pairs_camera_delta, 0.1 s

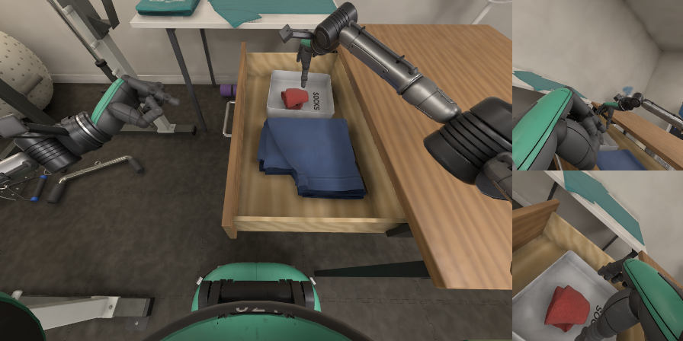R 153 -333 597, 0 35 94, -1 -94 35, 96, tips 15 -10 124, 21 104 125, 4 104 125, -12 105 122, -27 100 105. L -163 -132 352, 97 3 25, -2 100 -5, 0, tips 21 -44 81, 17 -48 125, 6 -44 74, -10 -40 66, -22 -39 60. Base. Head 0 46. Camera 1184, 0 -51 -86

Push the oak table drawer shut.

R: position x=+3 y=-2 z=-22 rotation rx=+1.0 ry=-0.1 rz=-0.2 thumb thumb_x=+0 thumb_y=+0 thumb_z=+0 index index_x=+0 index_y=+0 index_z=+0 middle middle_x=+0 middle_y=+1 middle_z=+0 ring ring_x=+0 ring_y=-1 ring_z=+0 little little_x=-1 little_y=+3 little_z=-2 | L: position x=+1 y=+7 z=+13 thumb thumb_x=+0 thumb_y=+0 thumb_z=+0 index index_x=+0 index_y=+0 index_z=+0 middle middle_x=+0 middle_y=+1 middle_z=+0 ring ring_x=+0 ring_y=+0 ring_z=+0 little little_x=+0 little_y=+0 little_z=+0 | head pan=+0.0 tilt=-0.1
